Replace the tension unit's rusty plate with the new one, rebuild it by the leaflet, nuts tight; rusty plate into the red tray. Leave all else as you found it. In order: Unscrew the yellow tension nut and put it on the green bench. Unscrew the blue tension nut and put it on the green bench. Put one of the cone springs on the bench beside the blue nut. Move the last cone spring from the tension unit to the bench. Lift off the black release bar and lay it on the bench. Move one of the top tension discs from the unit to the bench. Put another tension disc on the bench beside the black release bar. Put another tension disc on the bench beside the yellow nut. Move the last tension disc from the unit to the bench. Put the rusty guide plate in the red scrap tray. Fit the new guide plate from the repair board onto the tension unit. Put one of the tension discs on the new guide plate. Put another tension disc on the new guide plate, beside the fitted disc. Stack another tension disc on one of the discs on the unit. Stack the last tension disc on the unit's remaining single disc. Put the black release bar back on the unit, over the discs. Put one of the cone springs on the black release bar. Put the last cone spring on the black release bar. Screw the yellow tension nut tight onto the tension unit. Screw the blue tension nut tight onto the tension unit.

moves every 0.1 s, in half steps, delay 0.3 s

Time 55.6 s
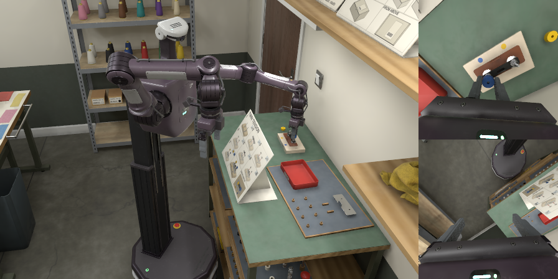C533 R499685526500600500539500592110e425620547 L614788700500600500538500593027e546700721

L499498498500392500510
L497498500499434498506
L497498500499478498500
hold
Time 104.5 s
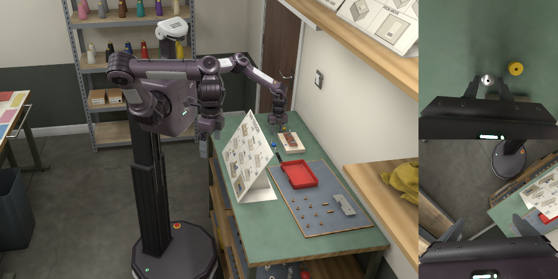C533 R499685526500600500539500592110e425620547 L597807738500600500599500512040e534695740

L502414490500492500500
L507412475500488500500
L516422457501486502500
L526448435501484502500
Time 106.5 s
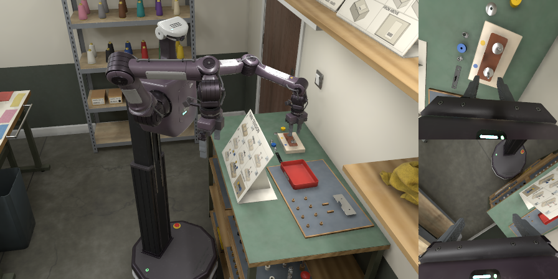C533 R498685526500600500539500592110e425620546 L614784700500600500593500538040e547689722

L496534501
L497520500
L497510500
hold
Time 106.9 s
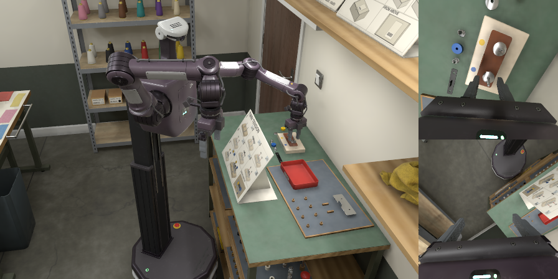C533 R499685526500600500539500592110e425620546 L614793700500600500593500537040e548693719

hold
L497498500500500500477
hold
hold
hold
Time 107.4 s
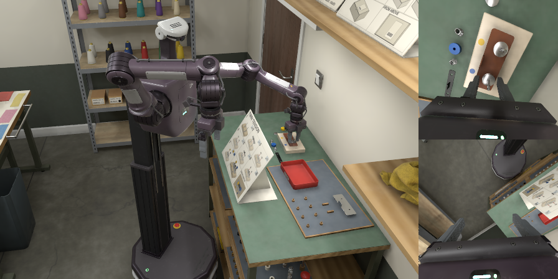C533 R498685526500600500539500592110e425620546 L614795700500600500593500537040e548695718

hold
hold
hold
hold
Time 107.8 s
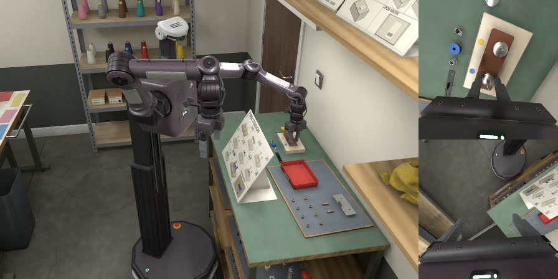C533 R499685526500600500539500592110e425620546 L614795700500600500593500537028e548695718

L496488501
L496478501
L497478500
L497482500
L496486501
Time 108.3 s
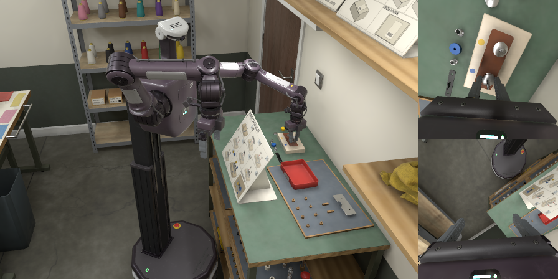C533 R499685526500600500539500592110e425620546 L614794700500600500593500537028e548695718

L497484500
L496478498
L496470498
L496462501
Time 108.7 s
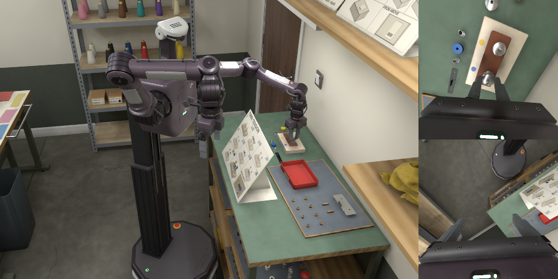C533 R498685526500600500539500592110e425620546 L614790700500600500593500538028e548693720

L495458497
L487462476500506500500
L478472453500512500500e505478496
L468488430500514500500e508480488
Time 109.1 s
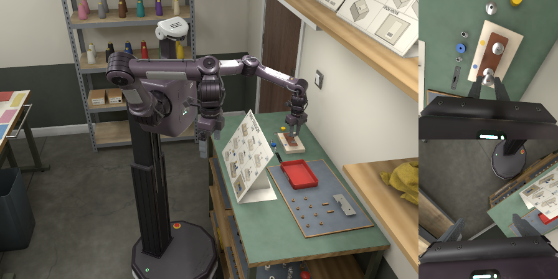C533 R499685526500600500539500592110e425620546 L614784700500600500593500538028e547691722

L463506415500518500500e513498478
L465540421500520500500e516516467
L473570442500520500500
L482588465500520500500
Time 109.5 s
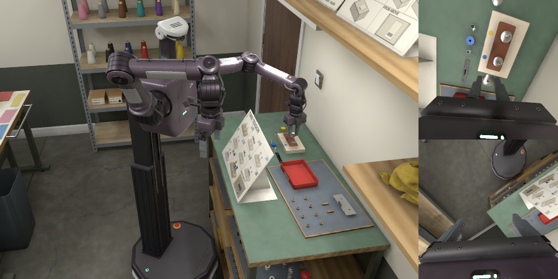C533 R498685526500600500539500592110e425620546 L608780686500600500596500527028e548686721

L491592484500516500500
L496576495499508498500
L496552501
L497528503
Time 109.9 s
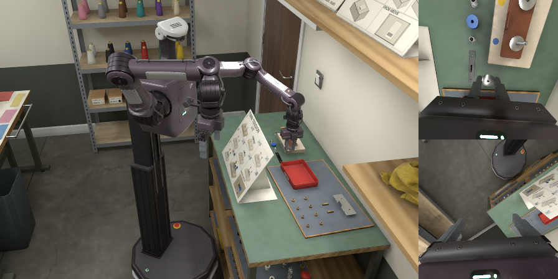C533 R499686526500600500539500592110e425620547 L604798676499600500599501513028e550694714

L497512500500500500512
hold
hold
hold
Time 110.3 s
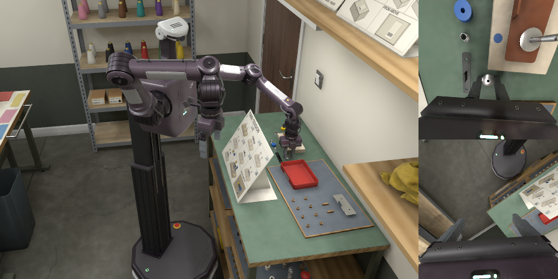C533 R498685526500600500539500592110e425620547 L604806677500600500599500512028e550698712

hold
L497498503
hold
hold
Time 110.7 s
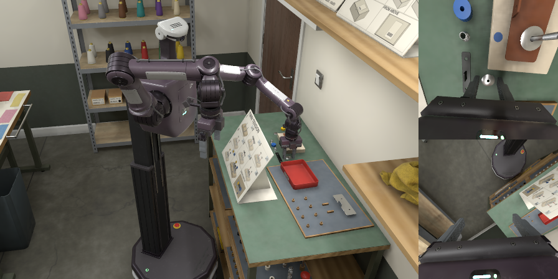C533 R499686526500600500539500592110e425620547 L604807676499600500599501512040e550699711

hold
L497478500
L497454500
L498428504502496499500
L499412511502490499500
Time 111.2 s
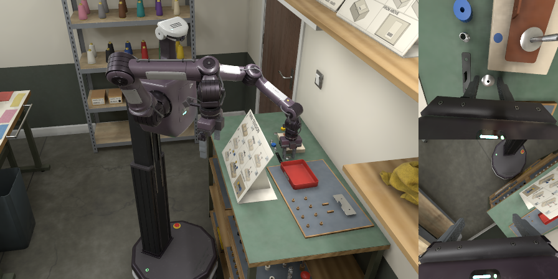C533 R498686526500600500539500592110e425620547 L604806677499600500599501512040e550698712

L502412527500488500500e493454528
L506422546498486501500e489462530
L510448569500486500500e486480533
L511476586500486500500e485492532
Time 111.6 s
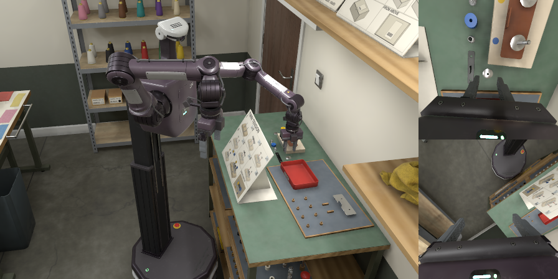C533 R498686526500600500539500592110e425620547 L604792677500600500599499516040e549692717

L515492593500486500500
L515496593500488500500
L514498594500490500500
L513500587500490500500
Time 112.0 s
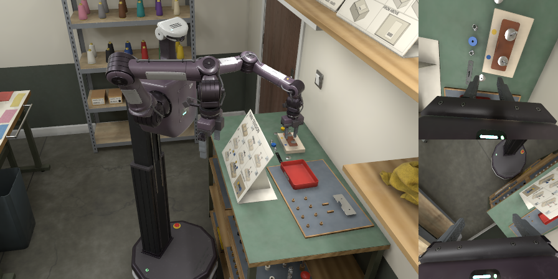C533 R498685526500600500539500592110e425620547 L607781692501600500597499526040e546686726

L508506567500492500500
L504510541500494500500
L502508520502496499500
hold
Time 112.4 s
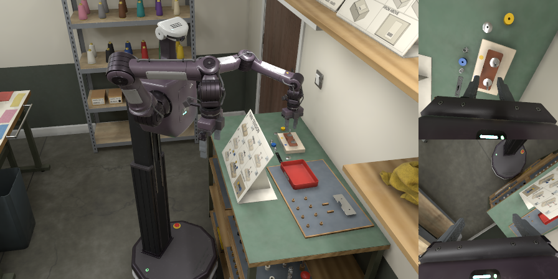C533 R499685526500600500539500592110e425620547 L611781712500600500594500534040e543687730

hold
hold
L497504500
L497514500
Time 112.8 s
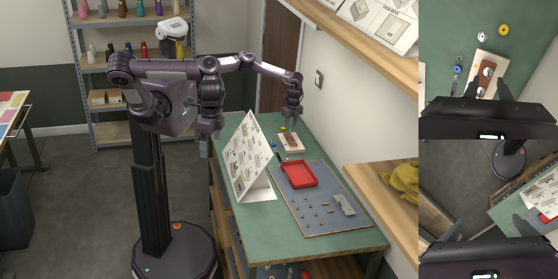C533 R499685526500600500539500592110e425620547 L612783718500600500593500537040e543688730

L496532498
L497548497
L497548500
L497538500
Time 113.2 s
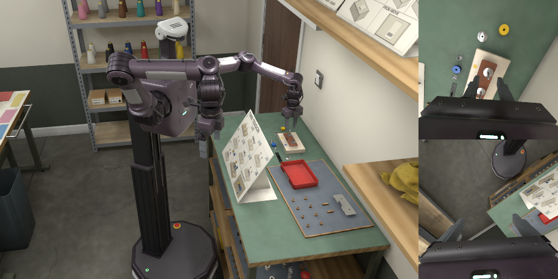C533 R498685526500600500539500592110e425620547 L612785718500600500593500537040e543689729

L497524500
L497512500
hold
hold
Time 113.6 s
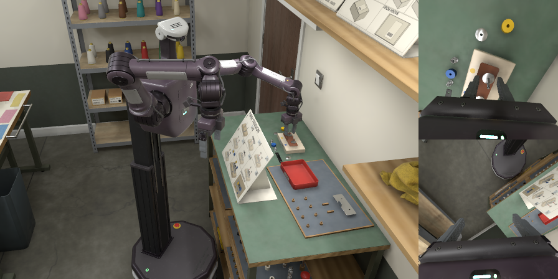C533 R499685526500600500539500592110e425620547 L612795718500600500593500537040e544694726

L496496498500500500477
hold
hold
L497498500
hold
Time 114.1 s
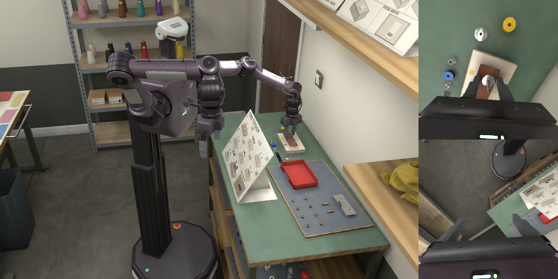C533 R499685526500600500539500592110e425620547 L612797718500600500593500537040e545694726

hold
hold
hold
L497482500
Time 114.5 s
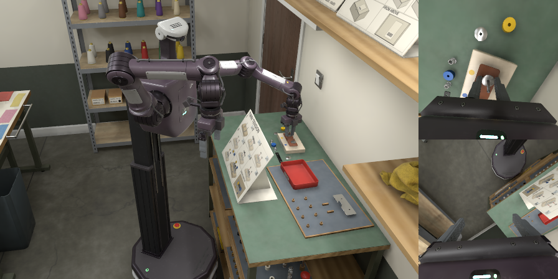C533 R499685526500600500539500592110e425620547 L612797718500600500593500537028e545694726

L496468498
L496470498
L497480500
L497484500
L496484498e505488496
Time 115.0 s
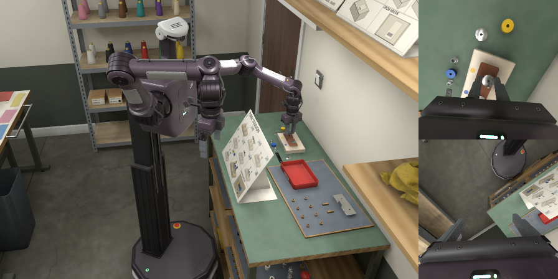C533 R499685526500600500539500592110e425620547 L612792718500600500593500537028e544692728

L496478498
L497468500
L497460500
L495458504
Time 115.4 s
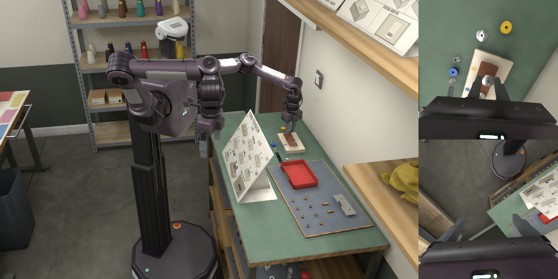C533 R499685526500600500539500592110e425620547 L612789718500600500593500537028e544690728

L494464521500504500500
L492474542500510500500
L488490569500516500500
L487510583500520500500
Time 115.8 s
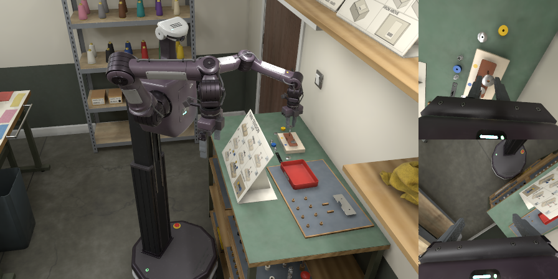C533 R498685526500600500539500592110e425620547 L612781720500600500593500536028e542686731

L488542572500520500500
L491572550500520500500
L495586528502518499500
L496588511502514499500
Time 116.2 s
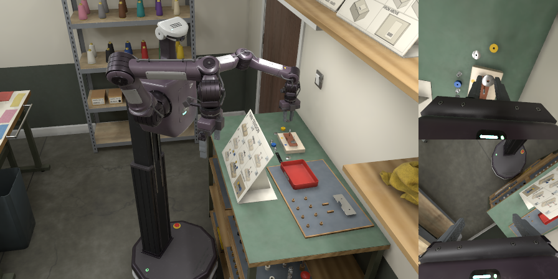C533 R498685526500600500539500592110e425620547 L610782734500600499597500525028e540686735

L497570503502508499500
L497548500
L494526500
L494510500500500500512
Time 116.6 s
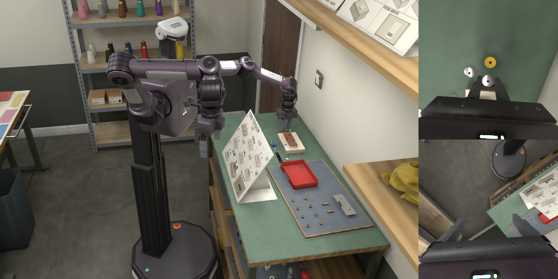C533 R499685526500600500539500592110e425620547 L609801740499600500599501513028e543695729

L497502500
L497498497
hold
hold
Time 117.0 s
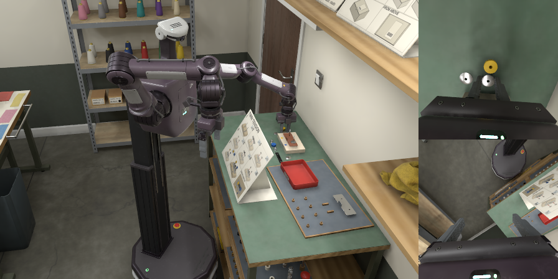C533 R498685526500600500539500592110e425620547 L609806740500600500599500512030e544701724

hold
hold
hold
hold
L496496498
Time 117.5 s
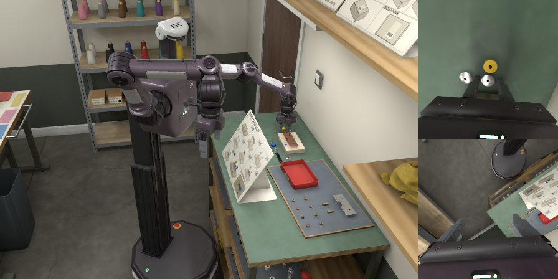C533 R498685526500600500539500592110e425620547 L609807740500600500599500512040e544701725

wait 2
L495476497
L495452497
L495424494500494500500
L497404484500488500500e487444530
L500404457500484500500
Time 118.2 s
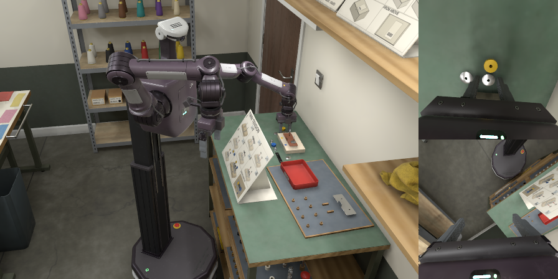C533 R499685526500600500539500592110e425620547 L609803739500600500599500512040e543697728

L503420431500482500500
L507454408500484500500
L511484394500486500500
L510498387500486500500
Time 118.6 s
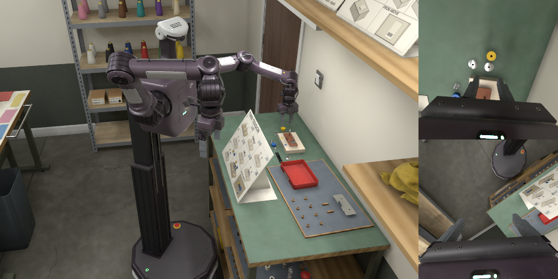C533 R498685526500600500539500592110e425620547 L610784733500600500598500522040e540687734

L510500393498486501500
L506506415498490501500
L501510443500492500500
L499508472
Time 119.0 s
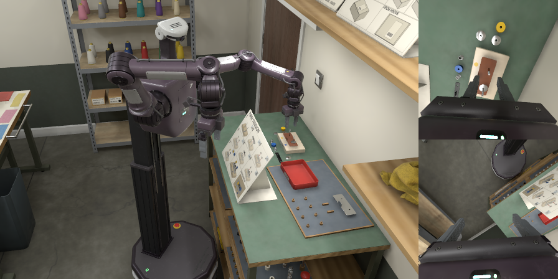C533 R499686526500600500539500592110e425620547 L613781710500600500595499532040e545687727

hold
hold
hold
hold
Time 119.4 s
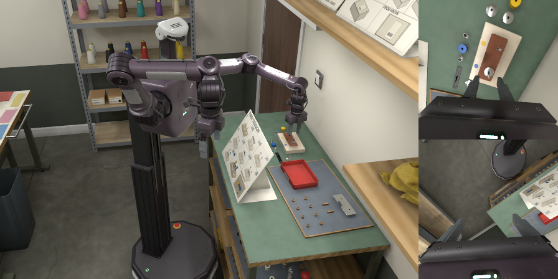C533 R499686526500600500539500592110e425620547 L614783700500600500593500537040e547688722

hold
L497498500
L498498501
hold
hold
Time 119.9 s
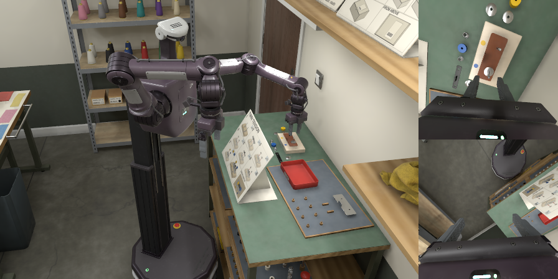C533 R499685526500600500539500592110e425620547 L614783700500600500593500537040e547689722

hold
L497506500
L497514500
L496532498
L496548498e507520478
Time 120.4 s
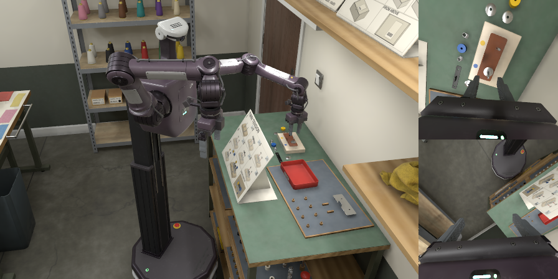C533 R498685526500600500539500592110e425620547 L614783700500600500593500537040e547689722

L497550500e507520475
L497540500
L497524500
L497510500
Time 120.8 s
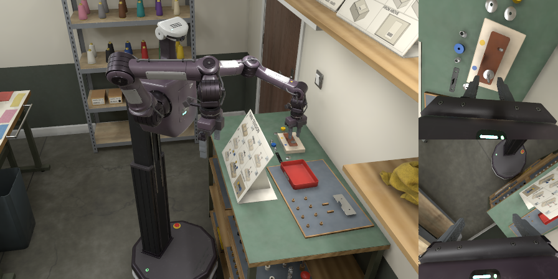C533 R498685526500600500539500592110e425620547 L614790700500600500593500537040e548692720

L497502500
hold
hold
L496498501500500500477
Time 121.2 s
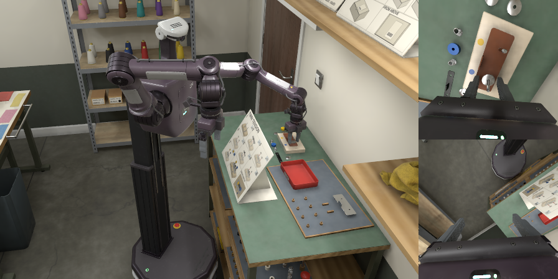C533 R499685526500600500539500592110e425620547 L614796700500600500593500537040e549695717

hold
hold
hold
hold
hold
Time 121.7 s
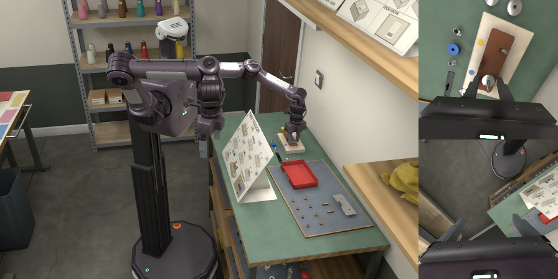C533 R499685526500600500539500592110e425620546 L614797700500600500593500537039e549695717

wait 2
L497482500
L497468500
L496470498
L496478498
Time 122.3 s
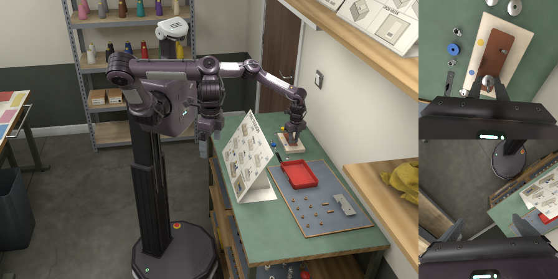C533 R499685526500600500539500592110e425620547 L614796700500600500593500537028e549694718

L497484500
L497484500
L497478500
L497470500
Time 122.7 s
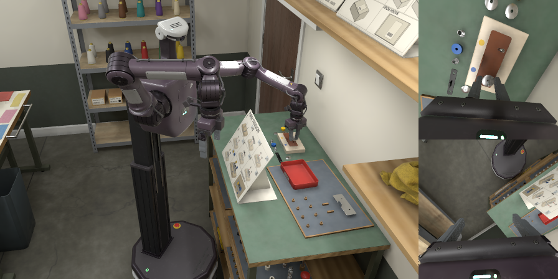C533 R498685526500600500539500592110e425620547 L614791700500600500593500537028e548692720

L496462498
L497456497
L497464479500504500500
L503474455500510500500
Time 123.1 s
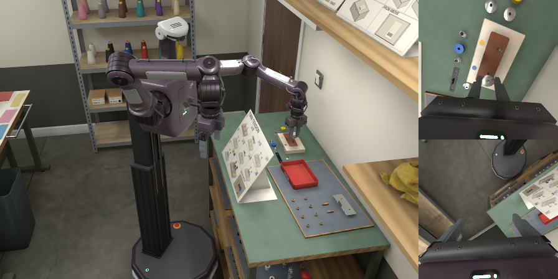C533 R499685526500600500539500592110e425620547 L614786700500600500593500537028e548689722

L507490430500516500500
L508510416500518500500
L505542427500520500500
L503570449502520499500
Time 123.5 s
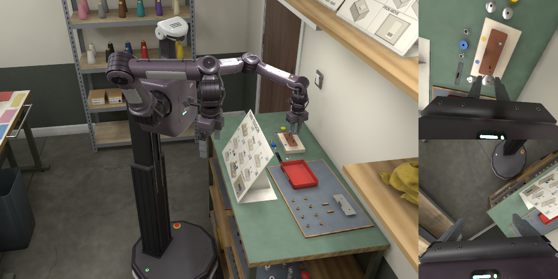C533 R498685526500600500539500592110e425620547 L615779693500600500595500532028e550687717

L502586472500518497500
L499588487499514498500
L497572497499508498500
L496550501
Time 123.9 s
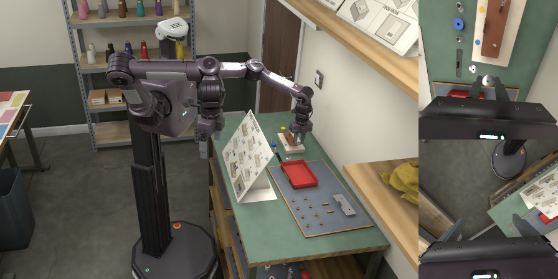C533 R499686525500600500539500592110e425620547 L617788680500600500598500519028e553692707

L496528501
L496512501500500500512
hold
L496498501
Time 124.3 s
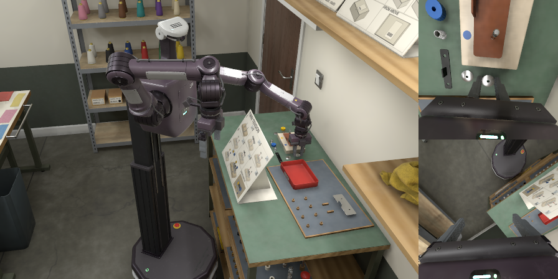C533 R499685526500600500539500592110e425620547 L617805678500600500599500512028e552701698

hold
L496498501
hold
hold
hold
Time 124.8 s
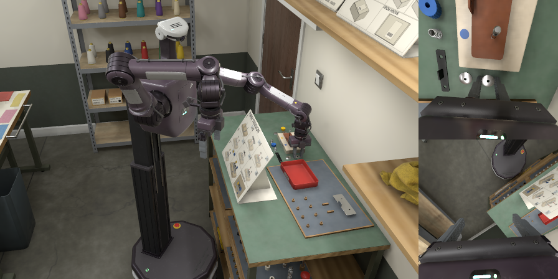C533 R498686526500600500539500592110e425620547 L617806678500600500599500512028e552703696

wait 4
L493498501
hold
hold
hold
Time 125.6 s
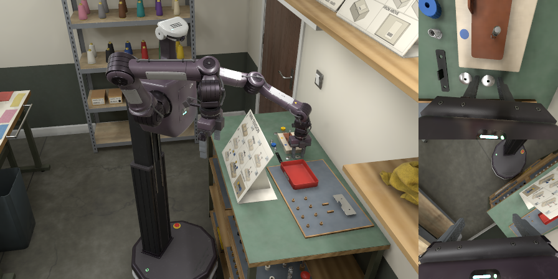C533 R498686526500600500539500592110e425620547 L617807678500600500599500512040e552703697

L497476503
L495452504500500500522e507466520
L494428505
L492414512
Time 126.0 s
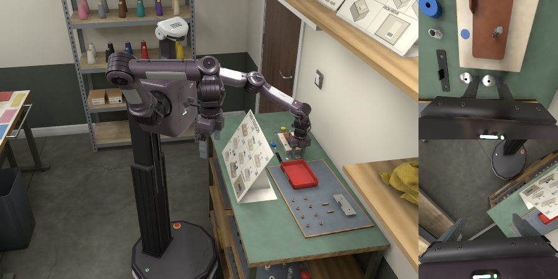C533 R498685526500600500539500592110e425620547 L617807678500600500599500512040e552703697

L491412526
L487422546
L484448567
L482474585
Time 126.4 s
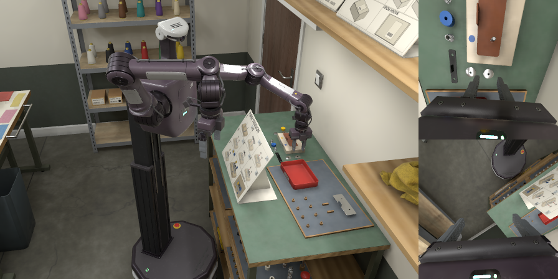C533 R498685526500600500539500592110e425620547 L616790680501600500599499512050e552690709

L483492592
L481500588
L484506567
L489510542
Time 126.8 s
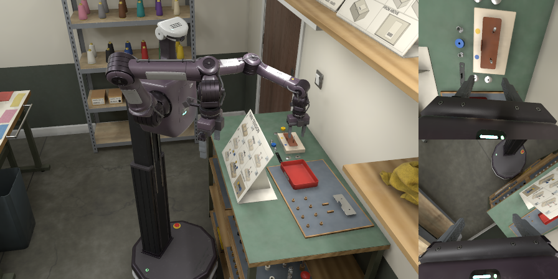C533 R498685526500600500539500592110e425620547 L613780696500600500599500512062e547686723

L495508518
hold
hold
hold
